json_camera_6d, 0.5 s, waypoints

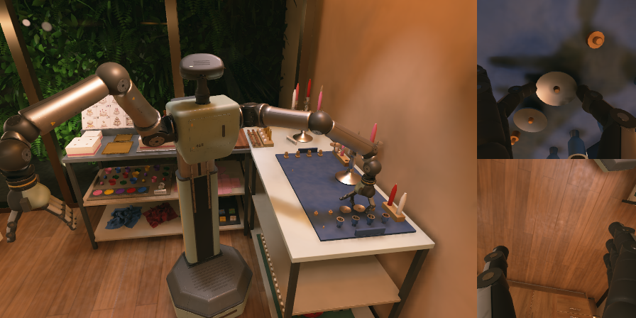R -550 195 790, -1 88 48, 89 -21 40, 126, tips 0 -75 145, 23 74 147, 0 74 147, -23 74 147. L 604 238 1396, -3 86 50, 61 41 -67, 51, tips 0 35 145, 23 -93 137, 0 -33 147, -23 -93 137. Base. Camera 914, 1 -88 -48
{"right": {"position": [-0.550, 0.195, 0.790], "rotation": [-0.452, -0.432, 0.781, 0.892, -0.212, 0.399], "gripper": 0.126, "thumb": [0.000, -0.075, 0.145], "index": [0.023, 0.074, 0.147], "middle": [0.000, 0.074, 0.147], "ring": [-0.023, 0.074, 0.147]}, "left": {"position": [0.604, 0.238, 1.396], "rotation": [0.789, -0.291, 0.542, 0.614, 0.410, -0.674], "gripper": 0.051, "thumb": [0.000, 0.035, 0.145], "index": [0.023, -0.093, 0.137], "middle": [0.000, -0.033, 0.147], "ring": [-0.023, -0.093, 0.137]}, "base": [0.000, 0.000, 0.000]}

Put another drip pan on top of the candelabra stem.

{"right": {"position": [-0.551, 0.196, 0.789], "rotation": [-0.452, -0.431, 0.781, 0.892, -0.213, 0.399], "gripper": 0.126, "thumb": [0.000, -0.075, 0.145], "index": [0.023, 0.074, 0.147], "middle": [0.000, 0.074, 0.147], "ring": [-0.023, 0.074, 0.147]}, "left": {"position": [0.546, 0.150, 1.364], "rotation": [0.621, -0.374, 0.689, 0.784, 0.328, -0.528], "gripper": 0.036, "thumb": [0.000, 0.031, 0.144], "index": [0.023, -0.097, 0.134], "middle": [0.000, -0.028, 0.146], "ring": [-0.023, -0.096, 0.134]}, "base": [0.000, 0.000, 0.000]}
